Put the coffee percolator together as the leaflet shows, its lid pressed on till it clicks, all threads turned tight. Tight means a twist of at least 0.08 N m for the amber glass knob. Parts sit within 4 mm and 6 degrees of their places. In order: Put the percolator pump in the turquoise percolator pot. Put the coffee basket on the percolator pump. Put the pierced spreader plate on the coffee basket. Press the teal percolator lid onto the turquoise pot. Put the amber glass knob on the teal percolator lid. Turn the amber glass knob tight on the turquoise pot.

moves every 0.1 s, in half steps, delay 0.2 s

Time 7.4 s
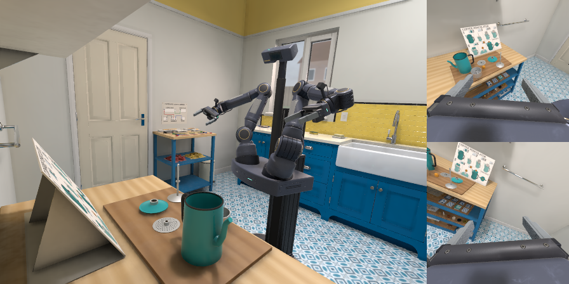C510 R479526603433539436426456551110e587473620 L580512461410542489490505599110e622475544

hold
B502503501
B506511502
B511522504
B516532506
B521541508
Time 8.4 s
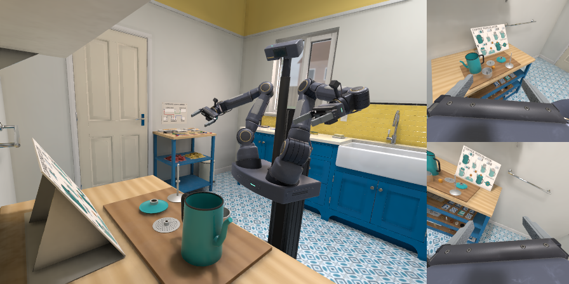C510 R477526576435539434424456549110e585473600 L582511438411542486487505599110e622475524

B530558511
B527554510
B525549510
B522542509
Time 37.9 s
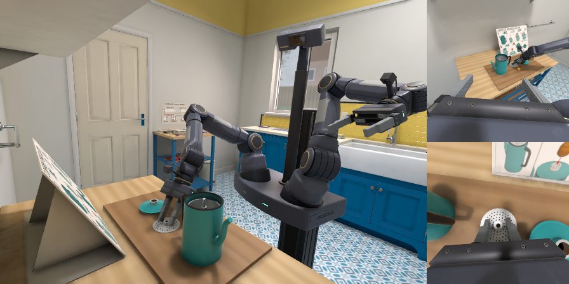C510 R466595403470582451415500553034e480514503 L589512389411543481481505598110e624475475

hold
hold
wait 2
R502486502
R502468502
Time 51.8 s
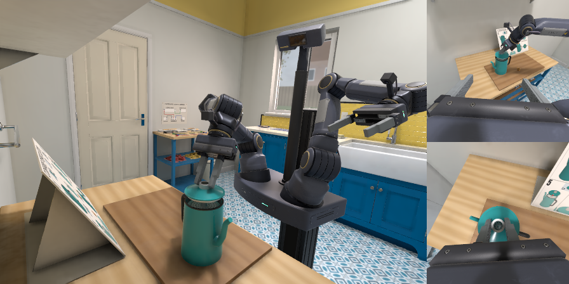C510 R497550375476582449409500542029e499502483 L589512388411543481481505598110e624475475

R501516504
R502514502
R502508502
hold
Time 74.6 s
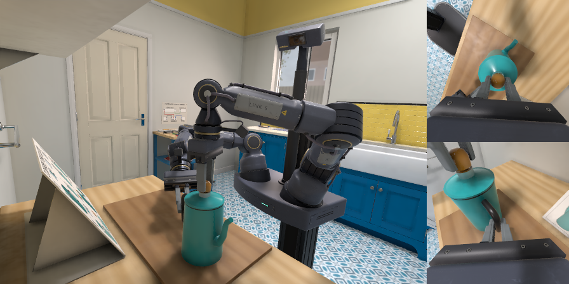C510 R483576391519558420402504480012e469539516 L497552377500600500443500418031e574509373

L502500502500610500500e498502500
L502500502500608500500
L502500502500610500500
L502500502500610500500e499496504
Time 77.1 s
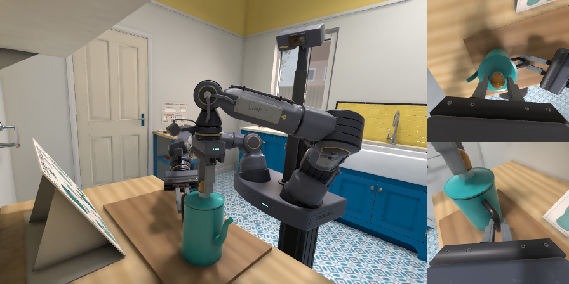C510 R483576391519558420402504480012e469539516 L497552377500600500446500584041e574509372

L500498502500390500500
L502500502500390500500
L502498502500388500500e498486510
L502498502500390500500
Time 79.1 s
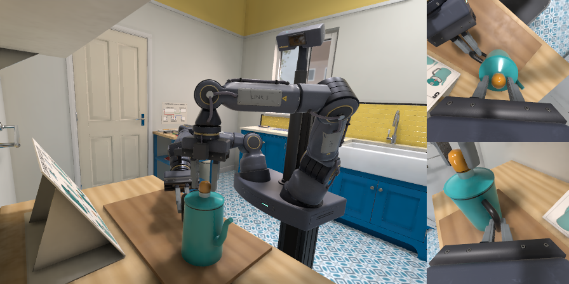C510 R483576391519558420402504480012e469539516 L497552377500600500598500480041e575492385

L500498502498388500500
L502498502498388500500e496490511
L502498502500390502500
L502498500500392502500
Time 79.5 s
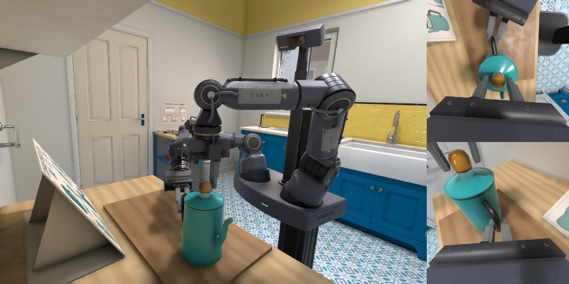C510 R483576391519558420402504480012e469539516 L497552377501600500582500557041e574489389

L502498502500406500500
L502498502500426500500
L502500502500456500500
hold
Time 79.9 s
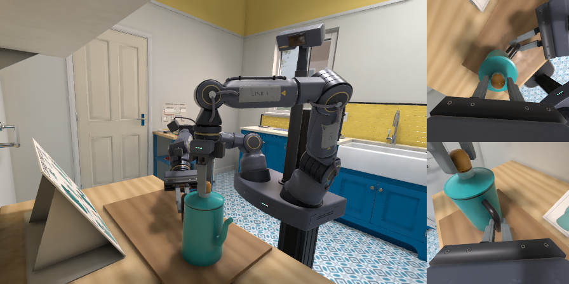C510 R483576391519558420402504480012e469539516 L497552377500600500513500599041e574486392

hold
L502498500500500500487
hold
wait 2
L502498502
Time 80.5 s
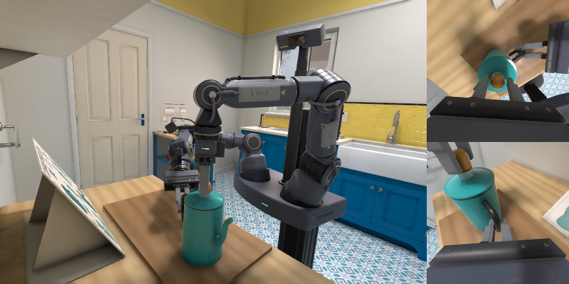C510 R483576391519558420402504480012e469539516 L497552377500600500500500600041e574486393

hold
L502498502500506500500
L502498502500530500496
L502498502500558500500e500512486
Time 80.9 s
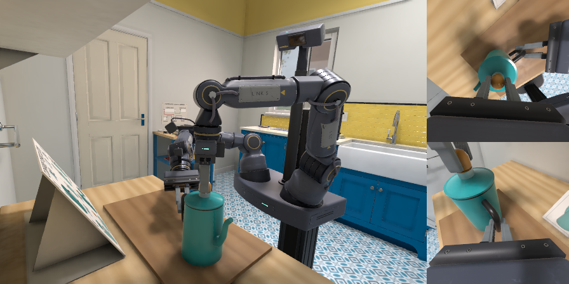C510 R483576391519558420402504480012e469539516 L497552377500600500500500600031e574486393

L502498502500584500500
L502498502500598500500
L502498502500608500500
L502498502500608500500e501516480
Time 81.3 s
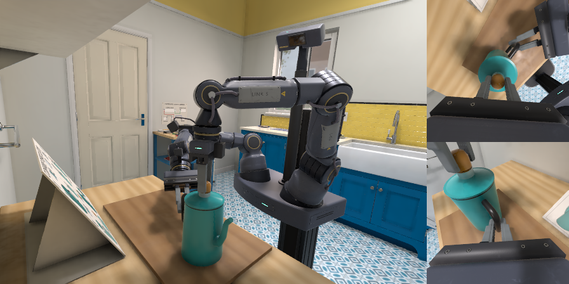C510 R483576391519558421402504480012e469539516 L497552377500600500546500589031e574488390

L502498502500610502500
L502498500500606500500
L500498500500608500500
L500498500500608500500e499520482
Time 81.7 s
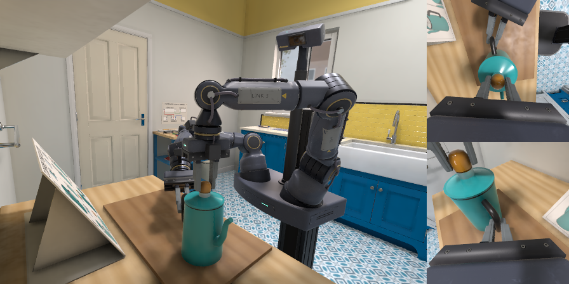C510 R483576391519558421402504480012e469539516 L497553377500600500592500539031e575490387

L500498502500608500500
L500498502500610502500
L500498502500608502500e499520482
L500498502500610500500
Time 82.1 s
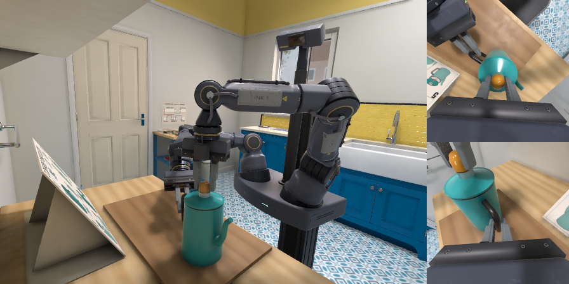C510 R483576391519558420402505480012e469539516 L497553377501600500588499453031e576494384

L500498502500610500500
L500498502500610500500
L500498502500610500500e497522483
L500498502502608500500
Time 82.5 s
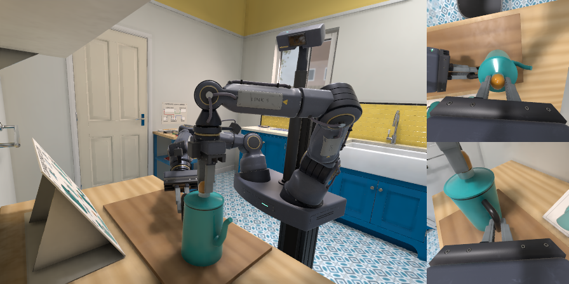C510 R483576391519557420402505480012e469539516 L497553377500600500528500404031e576497380

L499498504502608500500
L499498504500608502500e494520487
L499498504500612500500
L499498504500610500500
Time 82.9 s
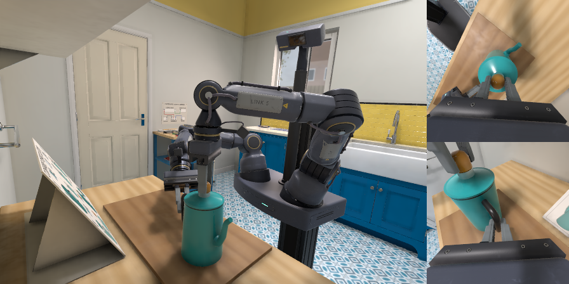C510 R483576391519558420402505480012e469539516 L497553377500600500461500408031e576500378

R502498500500500502500 L499498504502610500500e494522487
L499498504502610500500
L499498504500610500500
L501498506500608500500e494522489
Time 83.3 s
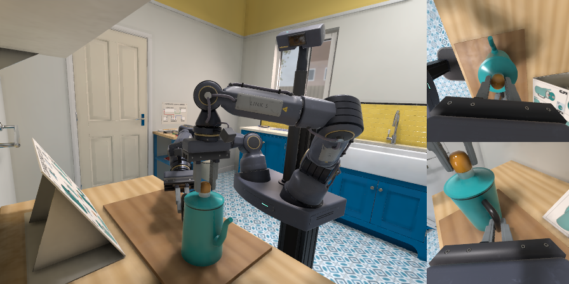C510 R483576391519557420402505480012e469539516 L497553377500600500407500464031e575504375

L501498506500594500500
L501498504502580500500
L501498504502566500500
L501498504500562500500
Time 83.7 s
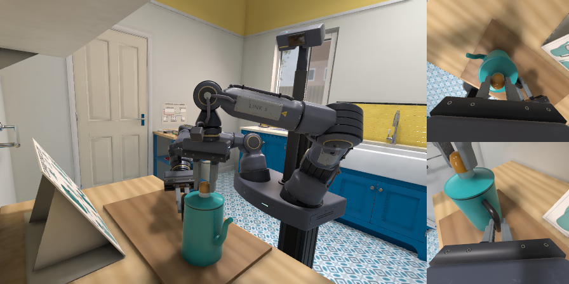C510 R483576391519557420402504480012e469539516 L497553377500600500410500543031e575508373

L501498504500558500500e491516494
L501498504500558500500
L501498504500558500500
L501498504500554500500
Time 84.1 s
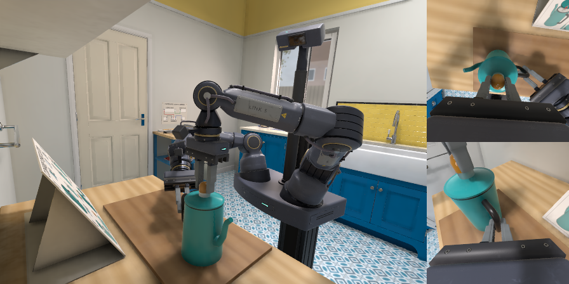C510 R483576391519557420402504480012e469539516 L497553377500600500438500578031e574510372

L499498504500534500500
L499498504
L499498504500504500500
hold
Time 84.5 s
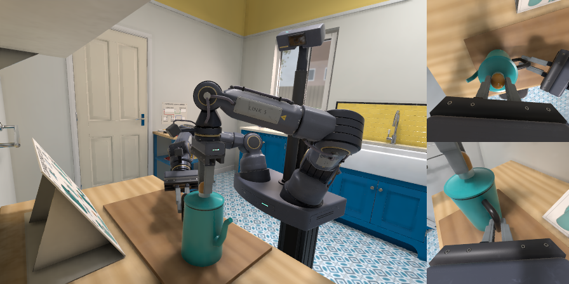C510 R483576391519557420402504480012e469539516 L497553377500600500463500593031e574511371

hold
R500498500500500502522 L501498504500502500519
hold
hold
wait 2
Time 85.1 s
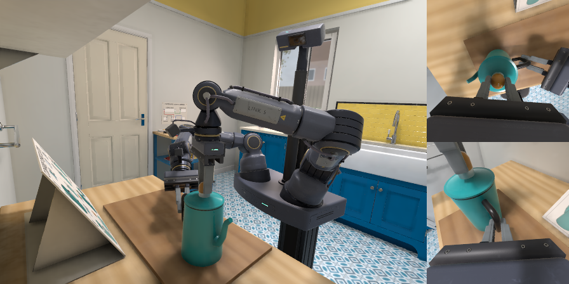C510 R483576391519557420402504480012e469538516 L497553377500600500464501593031e574511371

hold
hold
hold
R501494508 L502494500
R499486520 L502484500
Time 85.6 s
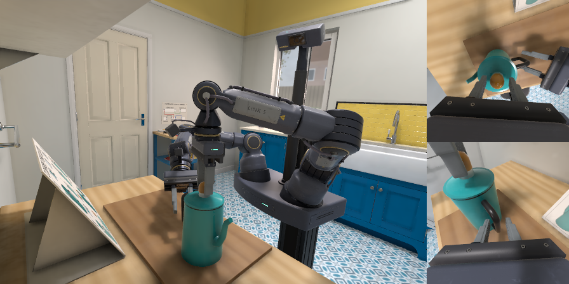C510 R483576390518558420402504480034e469538516 L497553377500600500465500594050e574511372

R493472539 L502464502
R488458559 L503444505
R483446574 L514432511e502464523
R484444578 L531436522e521458520
